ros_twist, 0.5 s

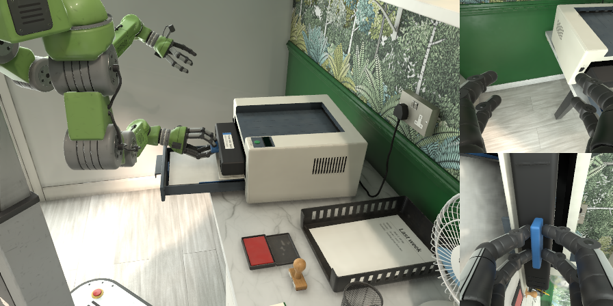R 529 -178 118, 53 -83 -19, 13 -15 98, 8, tips 18 -10 147, 18 14 147, -18 13 147, -18 -12 147. L 768 106 300, 44 -72 -53, -85 -53 0, 100, tips 18 58 147, 18 -58 147, -18 -57 147, -18 58 147. Camera -368 -858 791, 70 47 -53, 56 -83 0

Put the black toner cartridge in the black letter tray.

right_twist: {linear: {x: -0.006, y: 0.004, z: 0.011}, angular: {x: 0.00, y: 0.00, z: 0.00}}
right_gripper: {position: 0.000}
right_thumb: {thumb_x: 0.000, thumb_y: 0.029, thumb_z: -0.020}
right_index: {index_x: 0.000, index_y: -0.040, index_z: -0.029}
right_middle: {middle_x: 0.000, middle_y: -0.039, middle_z: -0.030}
right_ring: {ring_x: 0.000, ring_y: 0.040, ring_z: -0.028}
left_twist: {linear: {x: 0.000, y: 0.000, z: 0.000}, angular: {x: 0.00, y: 0.00, z: 0.00}}
left_gripper: {position: 0.099}
left_thumb: {thumb_x: 0.000, thumb_y: 0.000, thumb_z: 0.000}
left_index: {index_x: 0.000, index_y: 0.000, index_z: 0.000}
left_middle: {middle_x: 0.000, middle_y: 0.000, middle_z: 0.000}
left_ring: {ring_x: 0.000, ring_y: 0.000, ring_z: 0.000}
